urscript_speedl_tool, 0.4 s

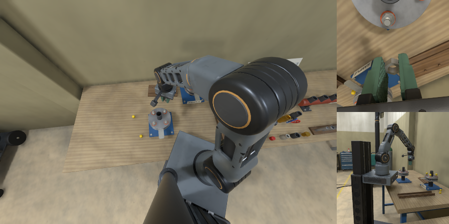R -13 538 334, 0 100 -1, -93 1 36, 18. Base. Head 22 65. Camera 1589, 0 91 42, 100 0 0

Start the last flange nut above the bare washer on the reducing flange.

speedl(in_tool([0.151, 0.140, 0.039, -0.01, 0.01, -1.00]), a=5)
rq_move(254)
set_base([0.000, 0.000, 0.000])
set_head([0.00, 0.00])
